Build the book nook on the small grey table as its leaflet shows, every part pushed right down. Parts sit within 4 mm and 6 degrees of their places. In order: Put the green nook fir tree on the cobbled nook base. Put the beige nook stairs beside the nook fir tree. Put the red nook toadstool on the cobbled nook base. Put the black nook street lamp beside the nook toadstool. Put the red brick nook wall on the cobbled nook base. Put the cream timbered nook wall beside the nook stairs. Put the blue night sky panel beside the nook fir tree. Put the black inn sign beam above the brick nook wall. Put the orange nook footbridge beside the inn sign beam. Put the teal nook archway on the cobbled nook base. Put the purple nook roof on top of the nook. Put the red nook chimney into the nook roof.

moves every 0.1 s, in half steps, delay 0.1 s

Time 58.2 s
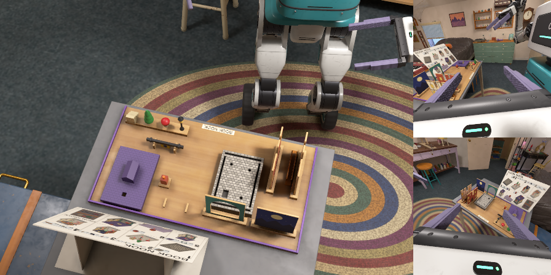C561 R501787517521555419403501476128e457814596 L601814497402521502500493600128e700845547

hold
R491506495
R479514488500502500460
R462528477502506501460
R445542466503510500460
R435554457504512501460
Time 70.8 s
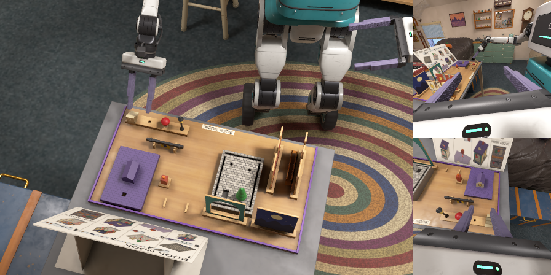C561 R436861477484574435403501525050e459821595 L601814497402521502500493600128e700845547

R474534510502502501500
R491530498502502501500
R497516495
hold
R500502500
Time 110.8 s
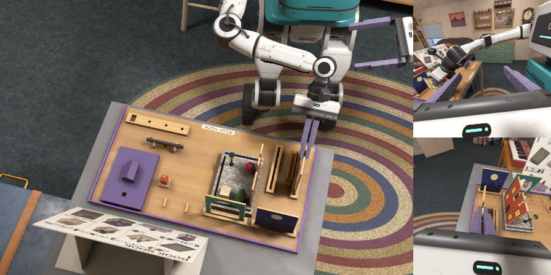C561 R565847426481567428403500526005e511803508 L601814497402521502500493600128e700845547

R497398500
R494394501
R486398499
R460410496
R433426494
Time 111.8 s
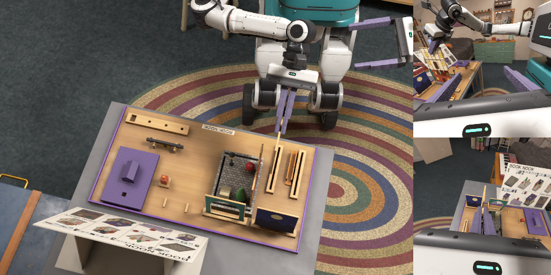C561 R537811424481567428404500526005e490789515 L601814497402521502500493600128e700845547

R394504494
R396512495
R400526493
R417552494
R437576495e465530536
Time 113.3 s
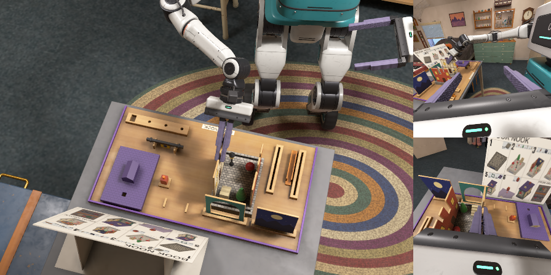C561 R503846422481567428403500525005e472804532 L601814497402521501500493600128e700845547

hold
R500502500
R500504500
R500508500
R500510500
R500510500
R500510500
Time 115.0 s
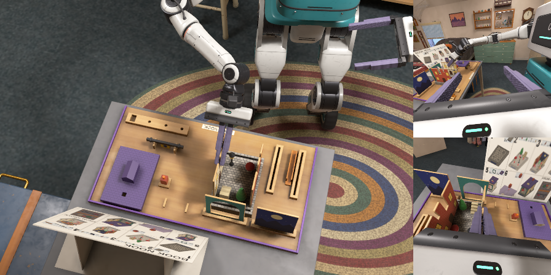C561 R503852422481567428403500525005e473807532 L601814497402521501500493600128e700845547

hold
R500508500500500500513
R500502500
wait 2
R500500500
hold
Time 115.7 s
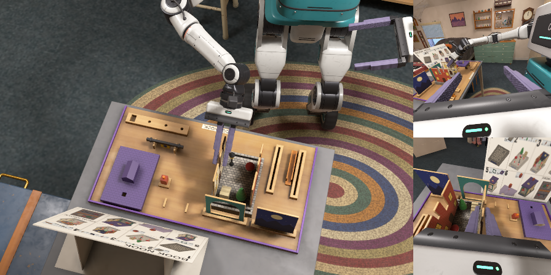C561 R503852422481567428403500525018e473807532 L601814497402521502500493600128e700845547

hold
hold
R500488503
R501474506
R501458508
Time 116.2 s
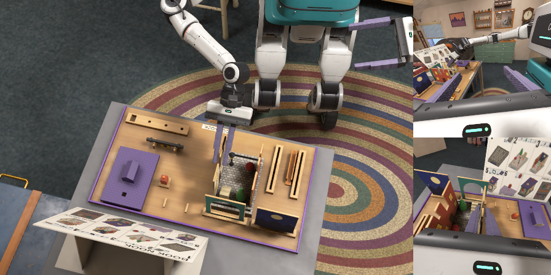C561 R503850422481567428403500525018e472806532 L601814497402521502500493600128e700845547

R502450510
R502450510
R504454508
R502466507
R502478504
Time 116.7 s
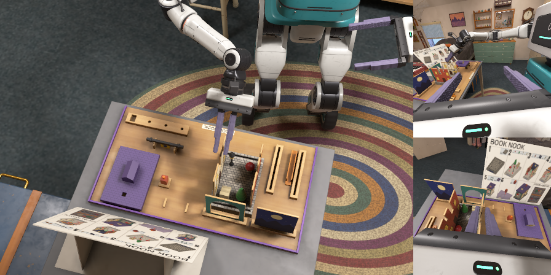C561 R504837425481567428403500525018e471802532 L601814497402521502500493600128e700845547

R500490503
R500496500
hold
R500500500
B501500499
B505500493
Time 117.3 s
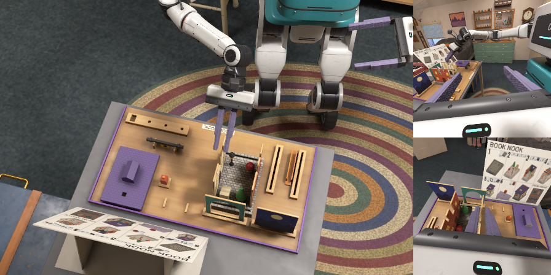C561 R504836425481567428403500525018e471801532 L601814497402521502500493600128e700845546

B512500480
B521499466
R496504499 L497502497 B530499453
B537498442
B542498434
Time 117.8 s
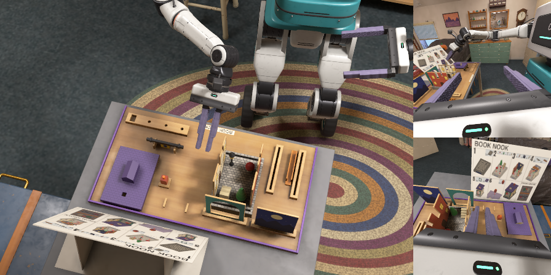C561 R484836426473567431407500537018e462801538 L589814486403521513512493599128e691845519

R497500500 B545497429
B547497426
B546497427
B544497431
B539497438
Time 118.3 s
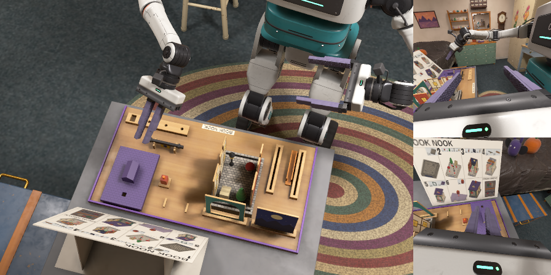C561 R438836437455567440420500560018e447801550 L556814466410521539538493592128e663845471

B533498447
R502500501 B526499458
R503498500 B518499471
B509500485
R504498498 L503498500
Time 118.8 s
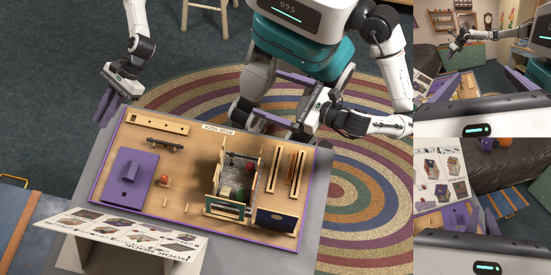C561 R413836449447567448431500572018e441801558 L534814459418521553553493585128e643845449

hold
hold
hold
hold
hold
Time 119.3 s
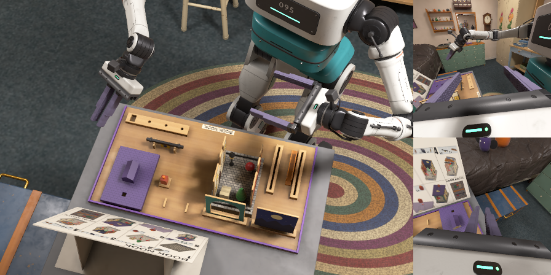C561 R413836449446567449431500572018e442801558 L534814459418521553552493585128e644845450

hold
L498500496
L495502491496496502500
L493504484489494504500
L489506476485490506500
L484506463481486505500
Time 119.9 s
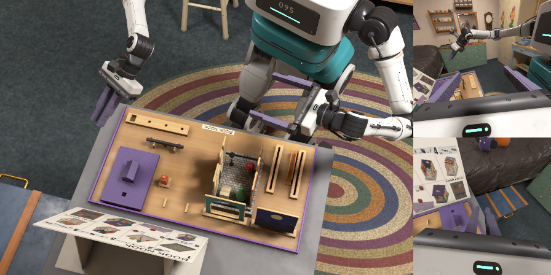C561 R413836449446567449431500572018e441801558 L533814456416522549550498587128e644845450

L480506455477484507500e505492494
L480506445470482509500e508490494
L481504435464478509500e508492496
L480500427458476510500e507492495
L482496418456474510500e507490495
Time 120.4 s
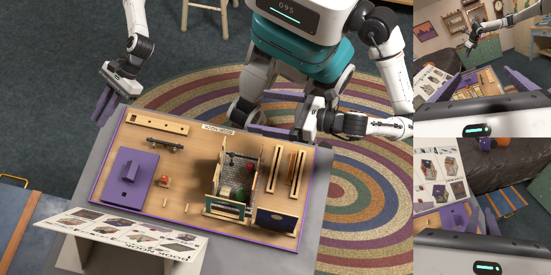C561 R413836449446567449431500572018e441802558 L527816442407525527534526590128e645843448

L485490408450472511500e509488495
L490482401446472510500e509488495
L495474398441470509500e508488494
L501464398436470509500e509486492
L507452397431470508500e510484490
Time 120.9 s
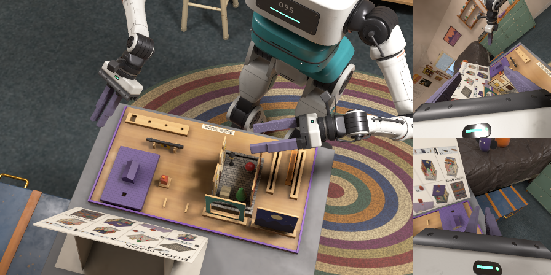C561 R413836449446567449431500572018e441802558 L524811416403520490508571570128e647840446

L513442402428468506500e510482490
L517434410425470506500e509482492
L521424424421472505500e508482491
L522418438418474503500e508482491
L521412458415476500500e506480489
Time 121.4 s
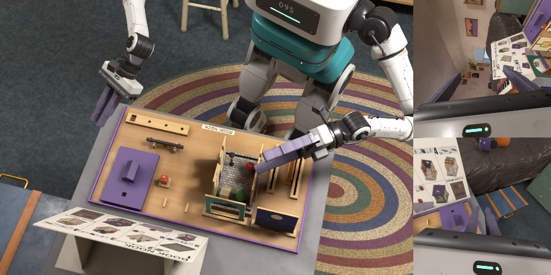C561 R413836449446567449431500572018e441801558 L528793392409495458491599506128e650834443

L518412478413478496500e509480489
L513418500410482493500e508480491
L506428521407486491500e509480492
L500444541405490487500
L490464556404492481500
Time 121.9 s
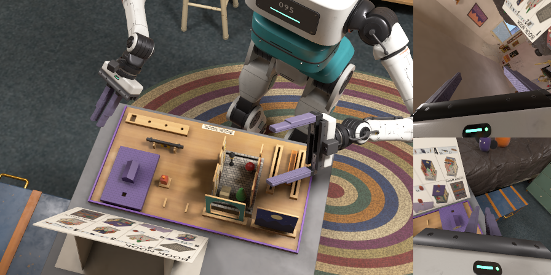C561 R413836449446567449431500572018e441801558 L532772391415463463501569427128e653828440

L484484567405496477500
L479510573405498474500e511474493
L476534576405502471500e509480495
L478558575404504466500e509480495
L483574569404506463500e509476495
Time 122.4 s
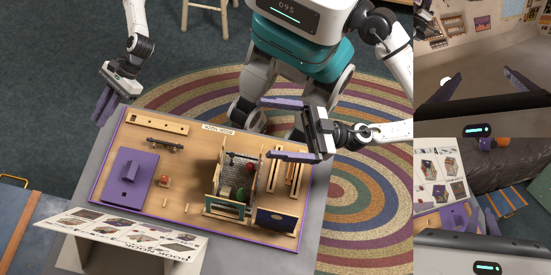C561 R413836449446567449431500572018e441802558 L527773410406465497509483402128e656822439

L486588561404508463500e508476494
L492594551403510464500e504478493
L500596538404510466500e505480494
L508592525403512467500e505478494
L515588513404514468500e498484493
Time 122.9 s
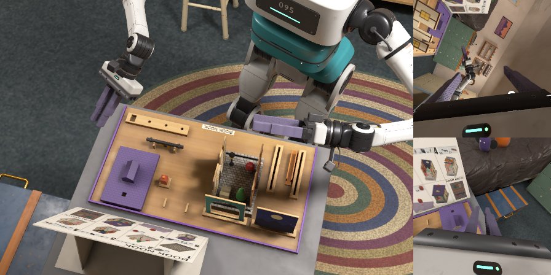C561 R413836449446567449431500572018e441801558 L525797424402507519485412455128e657816437

L520580498407514468500e498486493
L524570483410516471500e498486493
L527560473415516472500e498486493
L531548466419514473500e497488495
L531536458425514472500e495490493
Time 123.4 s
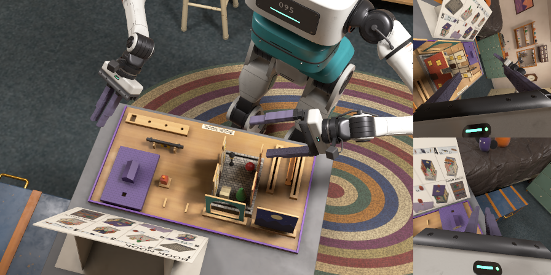C561 R413836449446567449431500572018e441802558 L531817421412547509460417539128e657813436

L530526454432512473500e495490493
L531518453438510475500e498492496
L531510453445508476500e498494496
L530504454451506478500e495494496
L526500459460506480500e500494497
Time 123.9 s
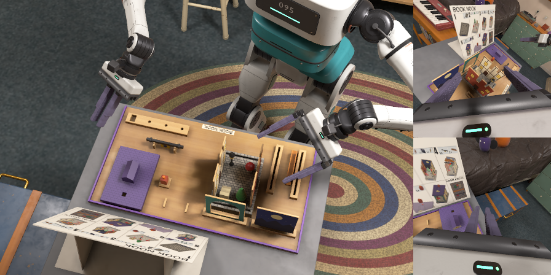C561 R413836449446567449431500572018e441801558 L539822408425564482451466580128e656811434

L523496465466504482500e500494497
L520494470471502484500e498494496
L516494477479502488500e497498497
L512496482484502492500
L507498488491500495500
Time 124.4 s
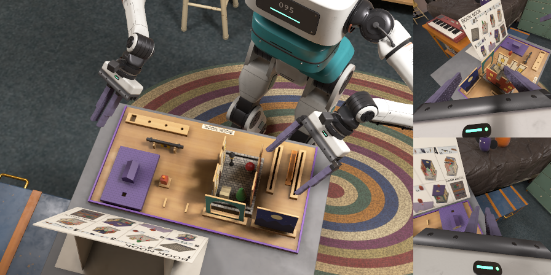C561 R413836449446567449431500572018e441801558 L545821400434567466452496588128e656809434

L504500495497500497500
hold
L500500500
hold
hold
L498504496500504500500
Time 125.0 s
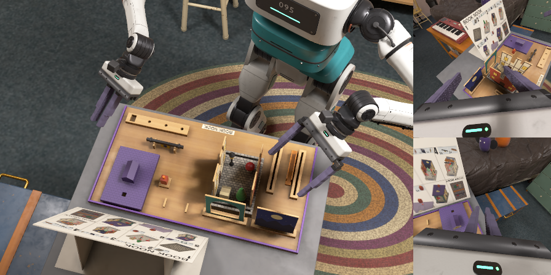C561 R413836449446567449431500572018e442801558 L545821399435567464452500588128e656809434

L499508489500508500460
L498514483501516498460
L498516477501524498460
L496518476501532498500
L495518475500536500460
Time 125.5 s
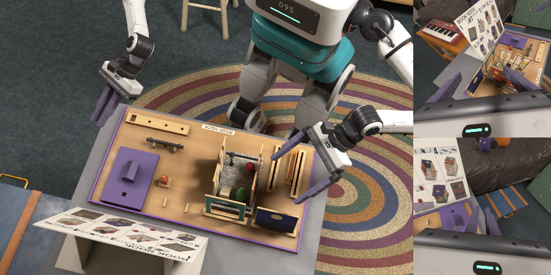C561 R413836449446567449431500572018e442801558 L545825394430568478469500595103e655811434

L496518476498536499460
L498518477500536497460
L498518477500536497472
L498520477500538497500
L499520476498538496500
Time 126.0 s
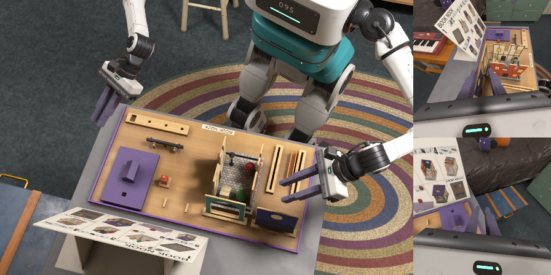C561 R413836449446567449431500572018e441801558 L544830388428569503504499600036e645814430

L499522473497536497500
L495530475498530499500
L491540480498520499500
L489542488498510499500
L491534495
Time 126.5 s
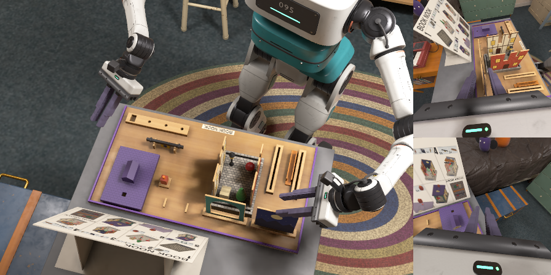C561 R413836449446567449431500572018e441801558 L542838382431570520528500596036e632815425

L494522501
L497510500
hold
hold
hold
L498520499501498498500
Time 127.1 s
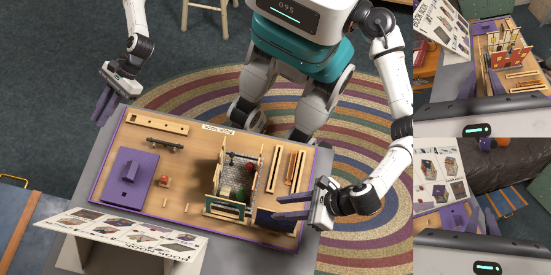C561 R413836449446567449431500572018e441801558 L541841382432570519527500596036e632816426

L497540497501496498500
L492554501
L485554503
L483544505
L489530504
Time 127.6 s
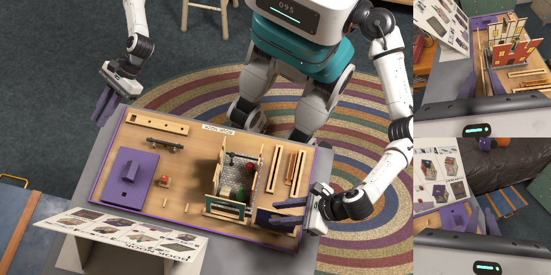C561 R413836449446567449431500572018e442801558 L538854383432571519526499597036e631821427

L496516502
hold
hold
L501498498500500500463
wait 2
L500500500
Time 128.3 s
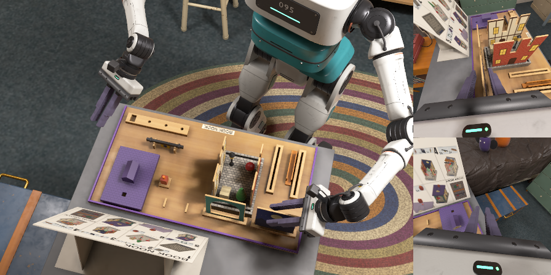C561 R413836449446567449431500572018e442801558 L538855383432571518526500597022e631821428

hold
L498500499
hold
hold
L498488499
L498472499
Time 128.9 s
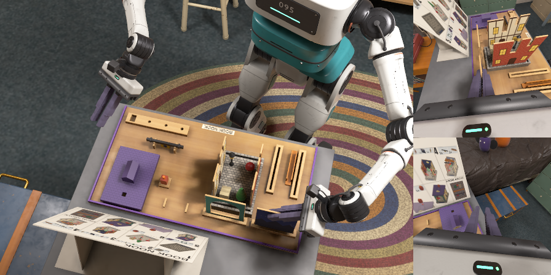C561 R413836449446567449431500572018e442801558 L538855383432571519526499597004e630821427

L500450500
L501432498
L500412500
L499400502
L496396502
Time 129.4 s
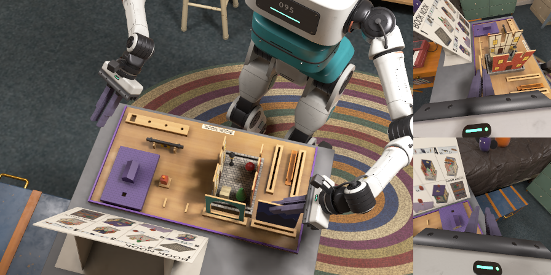C561 R413836449446567449431500572018e441801558 L538835383432571518526500597004e629813424

L491398505500500500500
L472406516
L450418526
L428446537
L416474543
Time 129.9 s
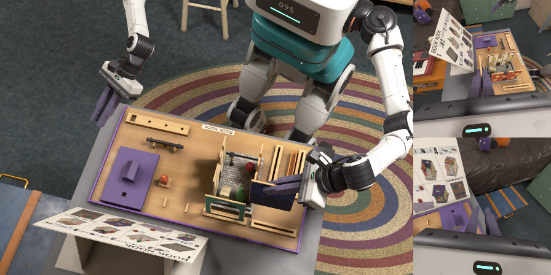C561 R413836449446567449431500572018e441801558 L528812388432571518526500597004e619803421

L411500546
L412524544499498502500e453522503
L431556537
L454580524
L477594512
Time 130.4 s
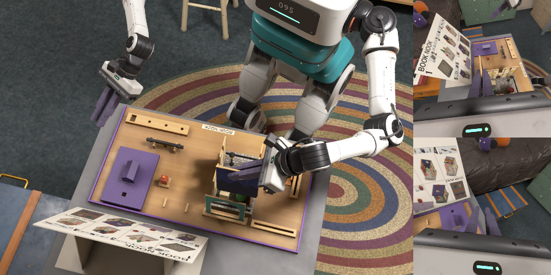C561 R413836449446567449431500572018e441802558 L508822399432571517525500597004e610809422

L492598504
L501588498
L503572500
L502552501
L500534500
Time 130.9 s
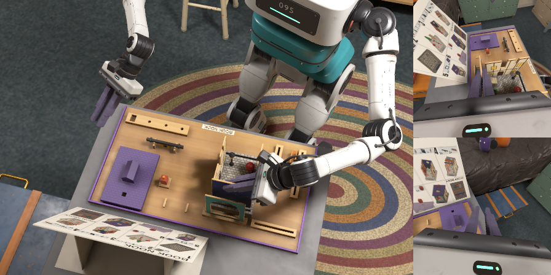C561 R413836449446567449431500572018e441802558 L507843399431571518525500597004e614820425

L501516498
hold
L500500500
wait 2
L500500500
L499504502
L499508502
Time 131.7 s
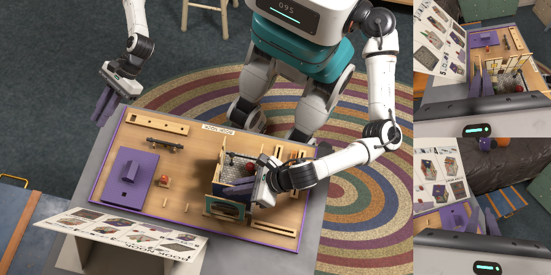C561 R413836449446567449431500572018e441802558 L507846399432571517525500597004e614821426

L499510502
L500510500
L500512500
L500512500
L500512500
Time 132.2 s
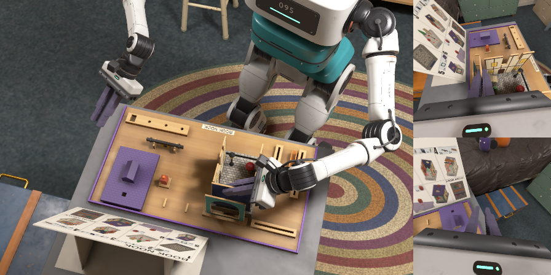C561 R413836449446567449431500572018e441802558 L507848399432571518525500597004e614822426

L501512498500500500500
L501510498
L500510500
L500512500
L500512500
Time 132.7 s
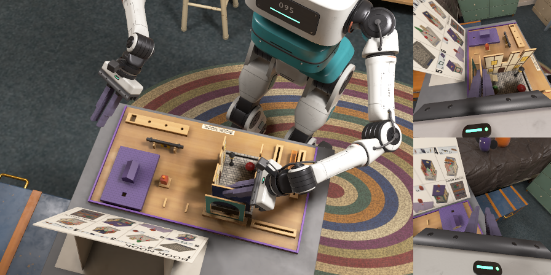C561 R413836449446567449431500572018e441802558 L507851399431571518525500597004e614823427

L500512500
L500514500
hold
hold
L500508500501500498514
L500502500
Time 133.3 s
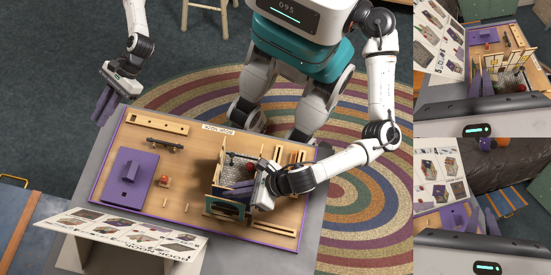C561 R413836449446567449431500572018e441802558 L507852399431571518525500597004e614823427

L500500500
hold
hold
hold
hold
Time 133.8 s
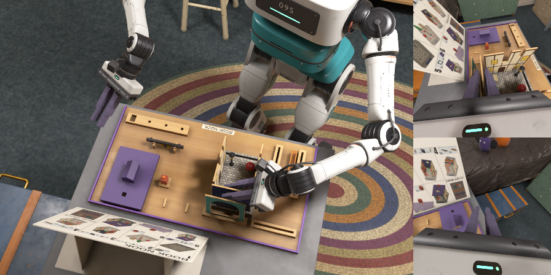C561 R413836449446567449431500572018e441802558 L507852399432571518525499597018e614823427

hold
L506484499
L513466497
L521446494
L526430493
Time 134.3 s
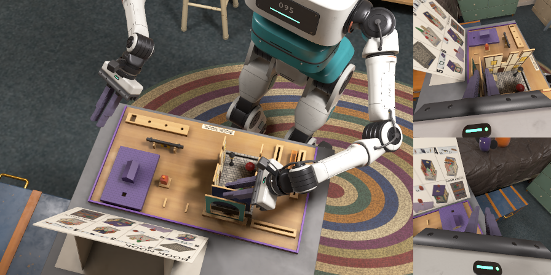C561 R413836449446567449431500572018e441802558 L509847399432571518525500597018e615820425

L524416499
L515418510500500500518
L484458536498500499500
L451506560500500497500e466512503
L432536571501502496500
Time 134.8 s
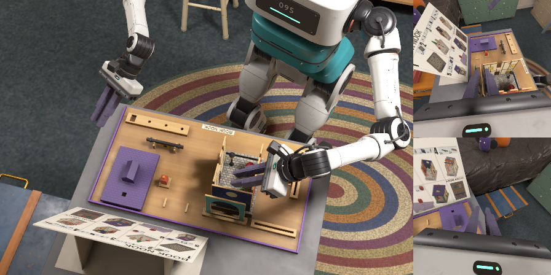C561 R413836449446567449431500572018e441801558 L510831403432571517525500597032e614816424

L430544570500500497500
L433544566498500496500
L434546565498500496500
L434546565498500496500
L433548566498502496500
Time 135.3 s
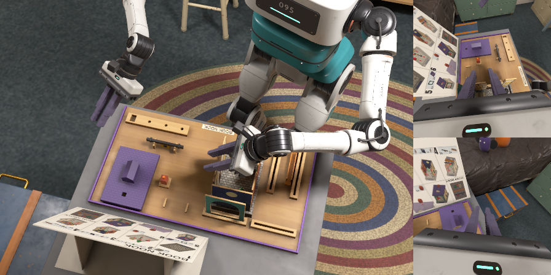C561 R413836449446567449431500572018e441801558 L491843422435574517525500597036e601821427

L434546565498502496500
L434546565499500494500
L434546565
L434546565498500496500
L435548563
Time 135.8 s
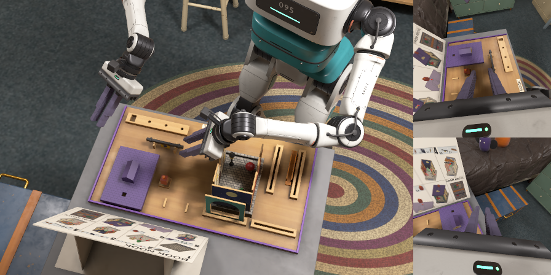C561 R413836449446567449431500572018e441801558 L473856440439577517526499597036e585824434

L439546559498500499500
L452548546498500499500
L465546531
L479540516
L489530507500500500500
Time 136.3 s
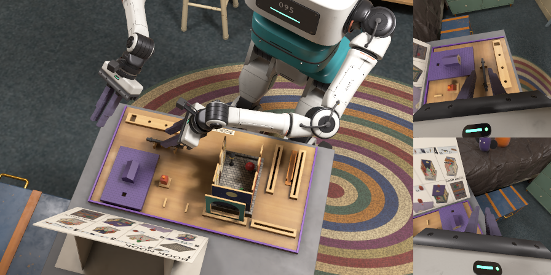C561 R413836449446567449431500572018e442801558 L460868452441579516526500597036e574827442

L497516500
hold
L500500500
L500500500
hold
hold
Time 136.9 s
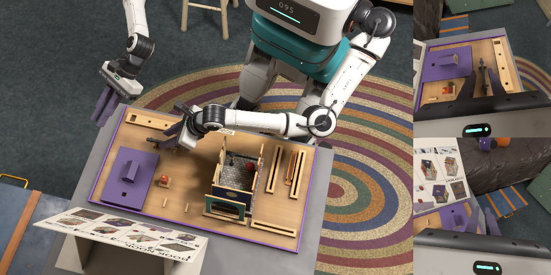C561 R413836449446567449431500572018e441801558 L459872453441579516526500596036e574828443

L495520503
L491540505
L491542505
L493532502
L496518502
